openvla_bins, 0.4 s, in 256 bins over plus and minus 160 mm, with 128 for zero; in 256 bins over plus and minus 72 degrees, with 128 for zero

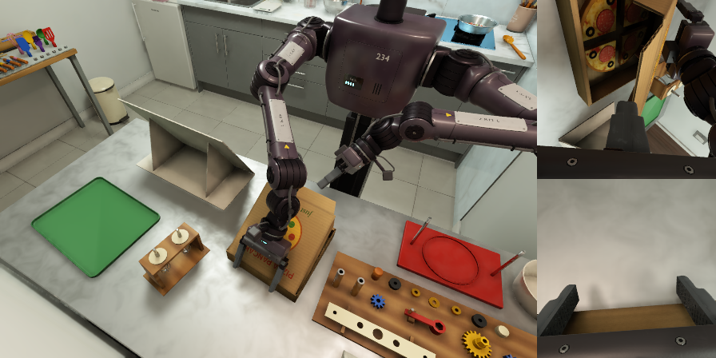R -36 248 725, -34 91 25, -83 -41 37, 103. L 149 13 771, -73 62 28, -39 -4 -92, 0. Base. Camera 750, 0 -68 -73

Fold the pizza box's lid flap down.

129 128 128 128 128 128 240 125 131 124 128 128 128 0 128 128 128
